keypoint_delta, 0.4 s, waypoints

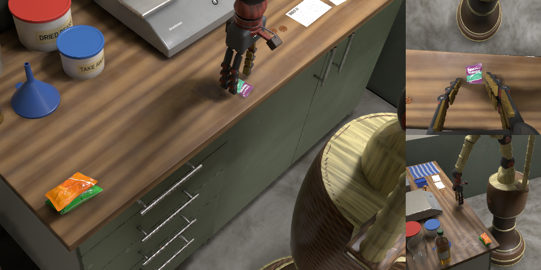R 152 1001 986, 0 100 0, -62 0 -78, 64. Camera 1032, 5 78 62, 100 -6 0

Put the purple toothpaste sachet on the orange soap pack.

R496508500495501492504500505
